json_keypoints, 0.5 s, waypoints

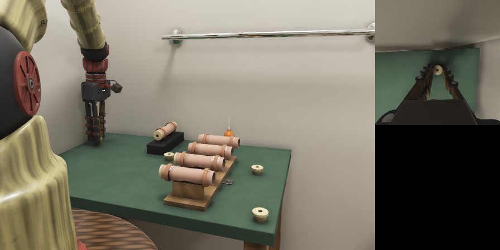R 812 88 37, 4 7 -100, 92 -39 1, 28. Camera -233 -183 336, 97 -3 -26, -4 -100 -2
{"arm": {"points": [807.0, 78.9, 156.1, 789.7, 97.0, 36.4, 833.5, 78.4, 36.7]}}

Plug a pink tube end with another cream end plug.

{"arm": {"points": [771.1, 42.4, 206.5, 752.5, 46.3, 86.5, 787.4, 31.5, 86.6]}}
